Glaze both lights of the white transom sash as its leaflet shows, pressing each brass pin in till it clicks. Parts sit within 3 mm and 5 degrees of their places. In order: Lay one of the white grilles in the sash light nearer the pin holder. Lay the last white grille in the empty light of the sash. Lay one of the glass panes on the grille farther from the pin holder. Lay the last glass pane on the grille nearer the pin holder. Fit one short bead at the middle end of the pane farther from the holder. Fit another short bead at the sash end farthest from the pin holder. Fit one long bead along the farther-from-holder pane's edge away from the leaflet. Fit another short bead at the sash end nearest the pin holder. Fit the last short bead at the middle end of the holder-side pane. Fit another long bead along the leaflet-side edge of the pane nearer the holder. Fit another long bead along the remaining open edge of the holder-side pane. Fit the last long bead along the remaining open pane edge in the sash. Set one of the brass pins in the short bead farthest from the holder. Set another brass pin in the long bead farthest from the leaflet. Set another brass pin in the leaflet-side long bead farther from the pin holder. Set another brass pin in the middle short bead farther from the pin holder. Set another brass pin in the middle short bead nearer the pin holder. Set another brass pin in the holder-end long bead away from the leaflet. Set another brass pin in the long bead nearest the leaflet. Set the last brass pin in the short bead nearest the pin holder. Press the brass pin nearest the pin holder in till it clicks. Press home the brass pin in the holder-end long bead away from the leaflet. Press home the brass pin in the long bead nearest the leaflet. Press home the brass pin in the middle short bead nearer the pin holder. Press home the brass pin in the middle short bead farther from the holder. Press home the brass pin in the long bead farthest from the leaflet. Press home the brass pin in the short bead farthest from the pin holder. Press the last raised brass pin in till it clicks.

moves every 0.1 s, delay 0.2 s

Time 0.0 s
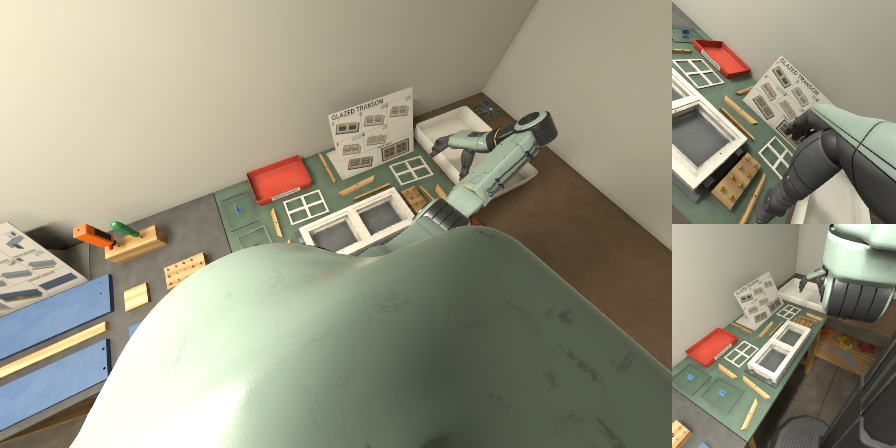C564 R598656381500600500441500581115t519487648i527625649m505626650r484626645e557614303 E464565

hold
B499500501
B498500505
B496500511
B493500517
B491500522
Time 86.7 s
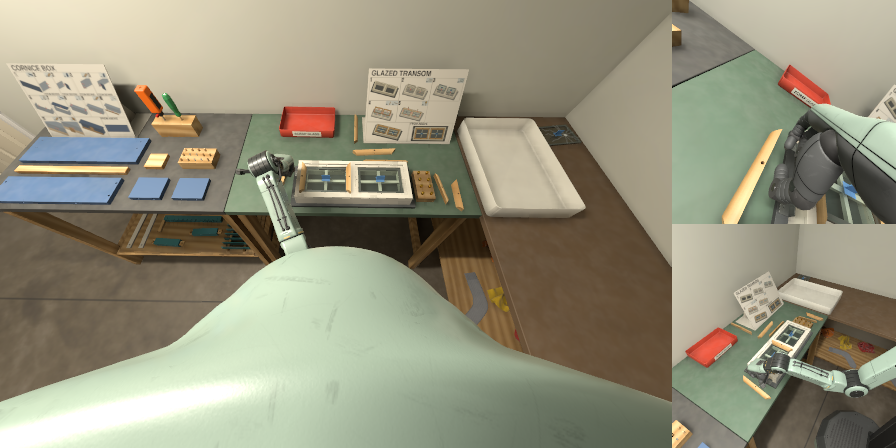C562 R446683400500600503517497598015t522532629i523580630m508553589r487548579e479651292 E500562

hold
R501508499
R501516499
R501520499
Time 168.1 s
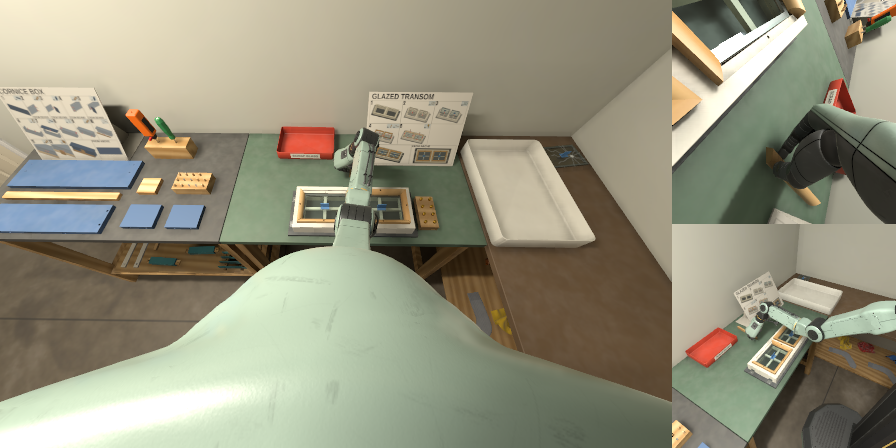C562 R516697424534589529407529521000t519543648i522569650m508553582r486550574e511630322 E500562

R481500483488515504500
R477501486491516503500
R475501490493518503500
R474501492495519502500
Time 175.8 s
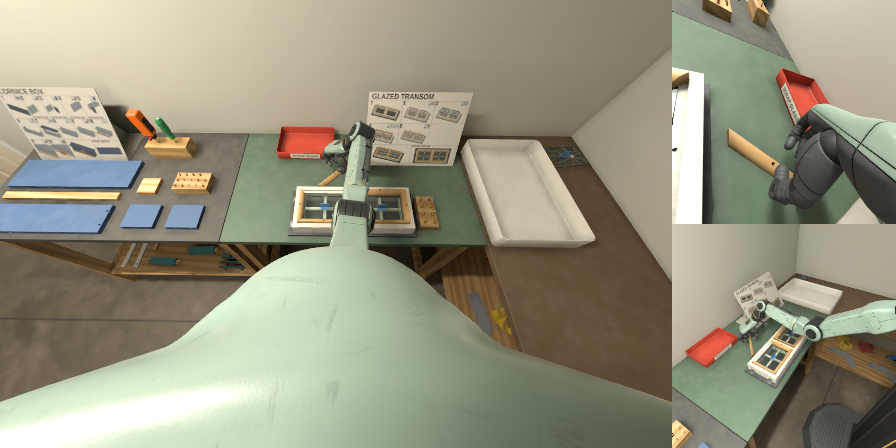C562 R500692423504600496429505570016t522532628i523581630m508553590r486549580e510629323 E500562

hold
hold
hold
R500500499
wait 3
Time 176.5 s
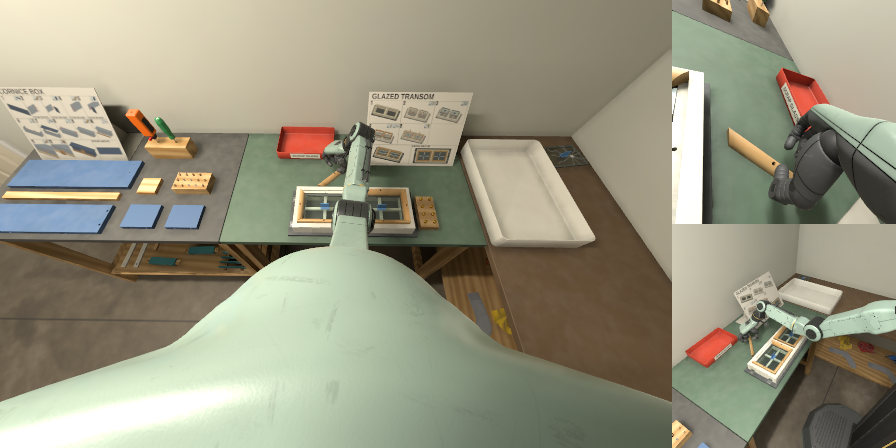C562 R500692423504600496429505570016t522532628i523581630m508553590r486549580e510629323 E500562

R501508499500501500500
R502516499500502500500
R501520499
R501519500501501500500t500501500i500498500
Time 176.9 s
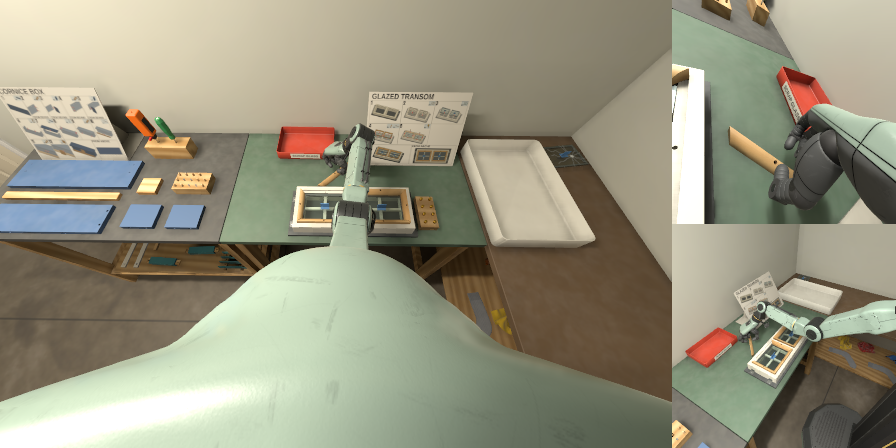C562 R500696423504600496430505571016t522532628i523581630m508553590r486549580e510629322 E500562

R500516500t500505500i500495500
R500512499
R500505500i500495500
R500502500i500495500
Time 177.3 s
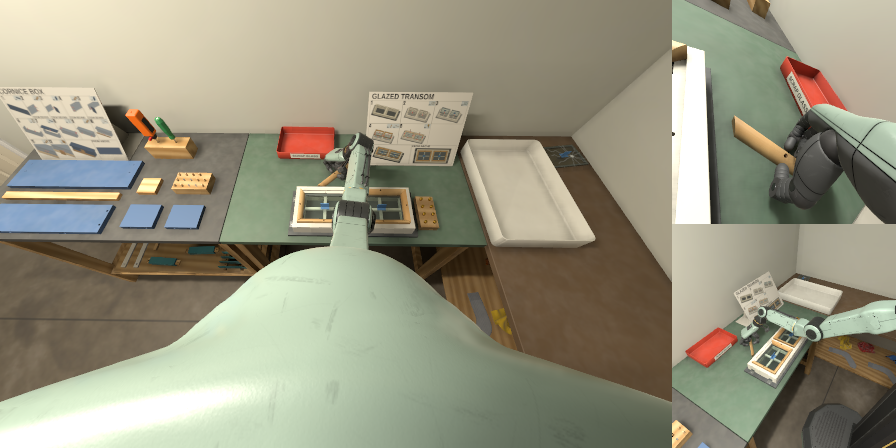C562 R500703423504600496431505572010t522535628i523577631m508553590r486549580e510629323 E500562

Rt500501500i500495500
Rt500502500i501495500
Rt500503500i500495500
Rt500499500i500499500
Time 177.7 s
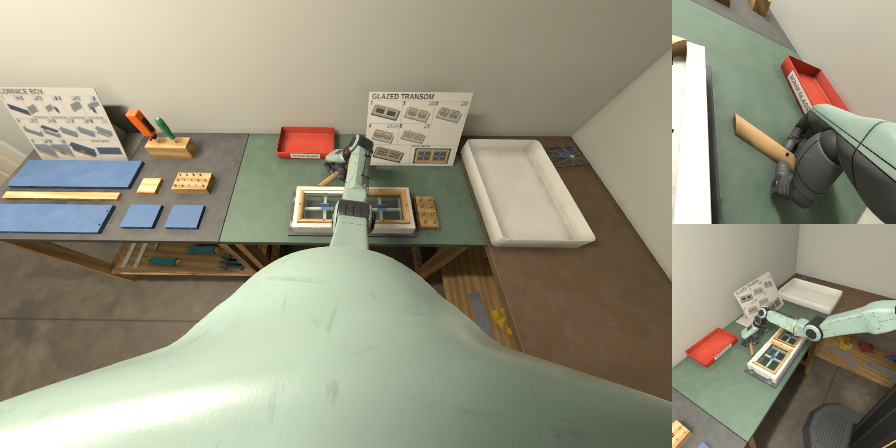C562 R500703423504600497431505572005t522538629i524571631m508553590r486549580e510629323 E500562

Rt500501499i500498499m500500499r500500499
Rt501503498i501496497m500499496r500500496
Rt501504498i501497498
Rt501505498i501496498m500500496r500500496
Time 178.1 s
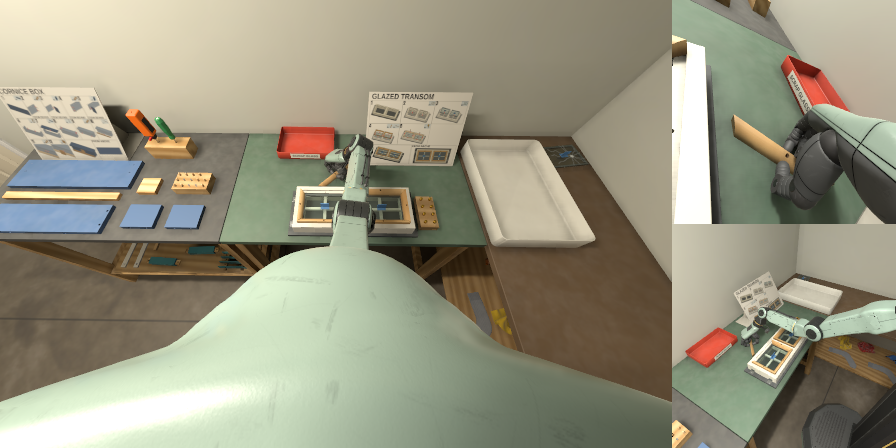C562 R500703423504600497431505572005t522537628i524570631m508553588r486549578e510629323 E500562

Rm500500496r500500497
Rm500500496r500500497
R500499500m500500496r500501497
R500495500
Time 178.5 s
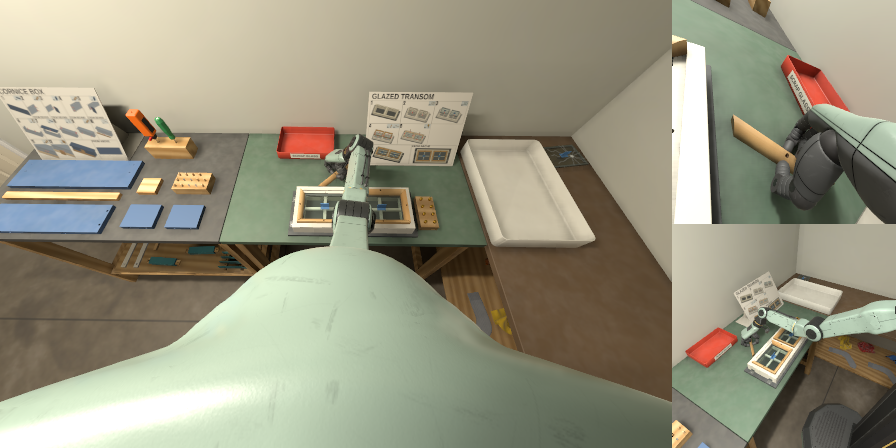C562 R500703423504600497431505572004t522537628i525570630m508552583r486549574e510629323 E500562

R500491500m500500496r500501497
R500486499
R499481498500501500500m500501497r500501497
R498476494500505500500
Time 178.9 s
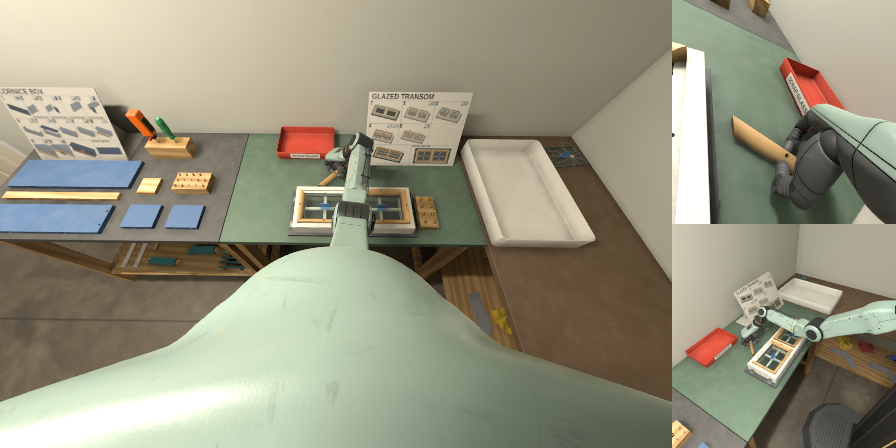C562 R500699423504600497431505572004t522537629i525570630m508552578r486550570e510630322 E500562

R497474490499508500500
R496473487499509500500m500501499r500501499
R495477483500512500500
R493482479500516501500
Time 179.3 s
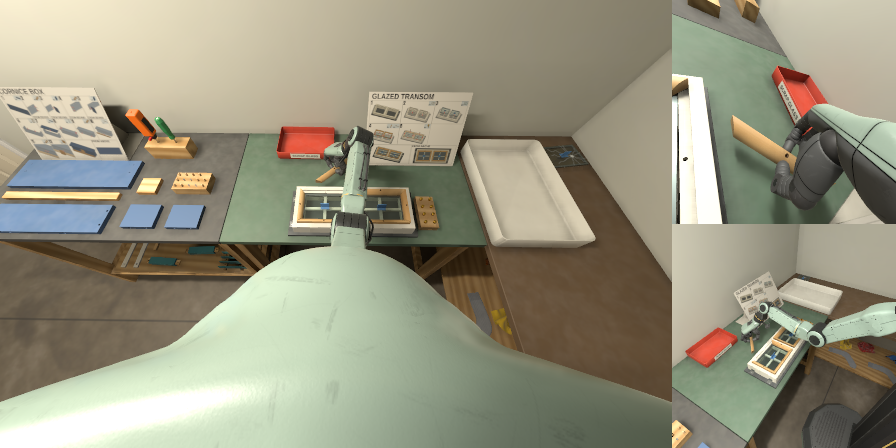C562 R499688419503600497438505579005t522537629i525570630m508554577r486551568e508637315 E500562

R493484476500517501500
R492486473500520501500
R490490468499524501500
R489494465499526500500
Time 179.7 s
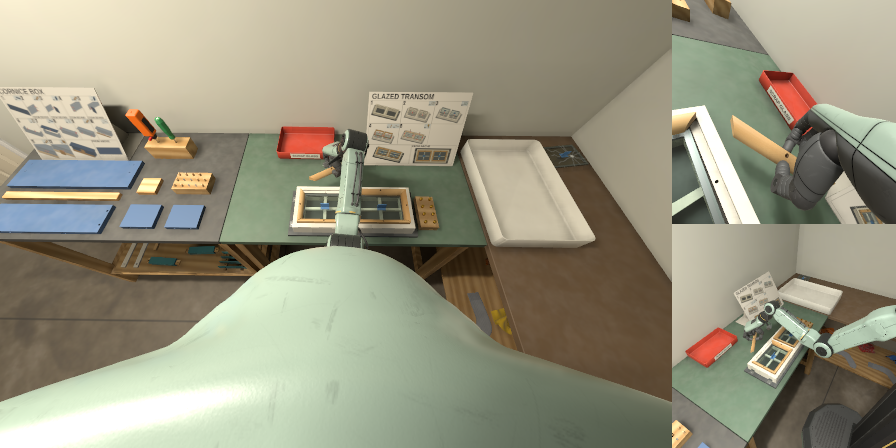C562 R496680409501600497461503592005t522537629i525570630m508554576r486551568e504647302 E500562

R490500465500525500500
R491506470500522500500
R494512480499516500500
R496512489499509500500
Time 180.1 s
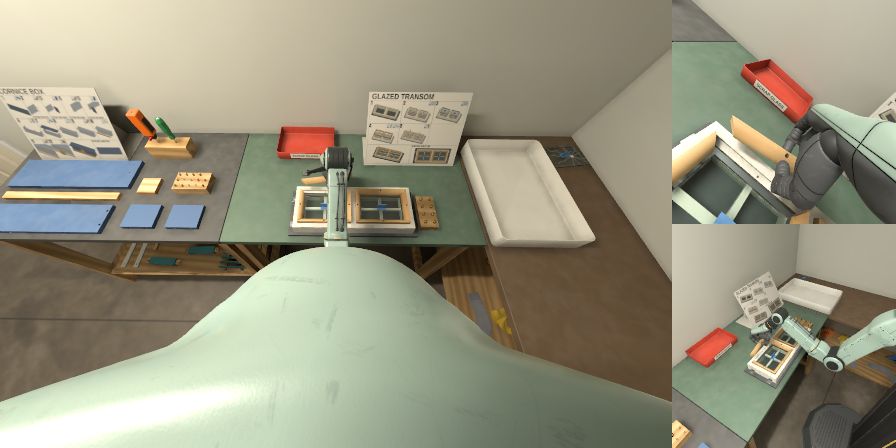C562 R492680394499600498497502600005t522537629i525570630m508554576r486551568e499656286 E500562

R498508495
R500502499
hold
hold
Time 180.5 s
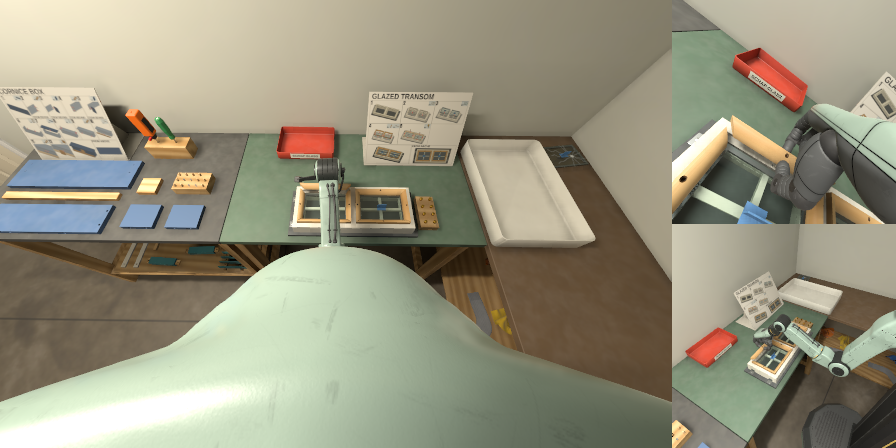C562 R491683391499600497505503600005t522537629i525570630m508554576r486551568e498657282 E500562

R501503500499498498500
R501505500498497497500
R501508499498498498500
R500509499
R500507498
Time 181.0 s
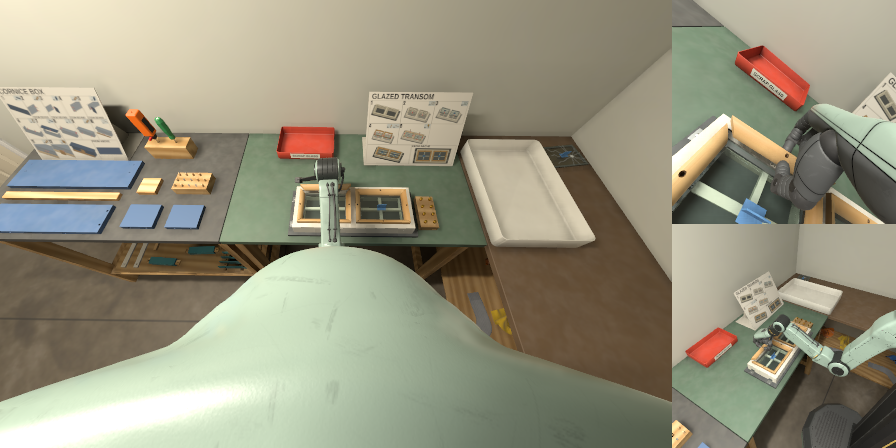C562 R491685391502600495503504600005t522537629i525570630m508554576r486551568e497657283 E500562

R500504496
R500504496
R500504498
R498503499500501500500
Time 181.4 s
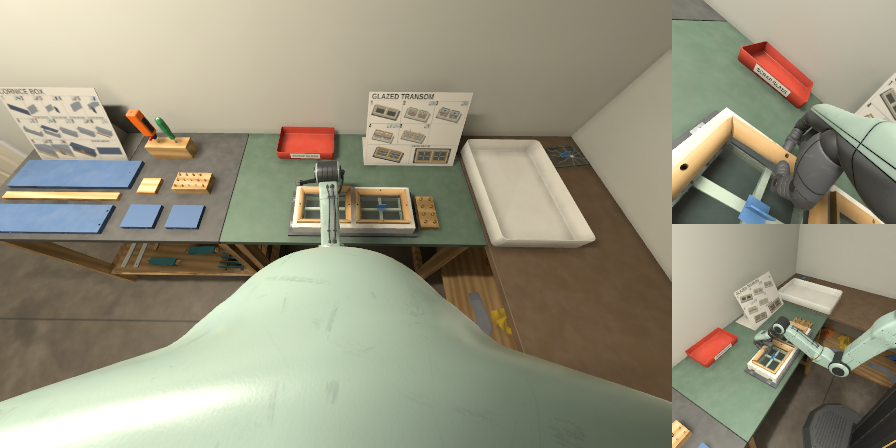C562 R491687390502600495502505600005t522537629i525570630m508554576r486551568e498657281 E500562

R497502499500502500500
R497501499500501501500
R499501500500500502500i500497499
R500501500t500501500i500499500
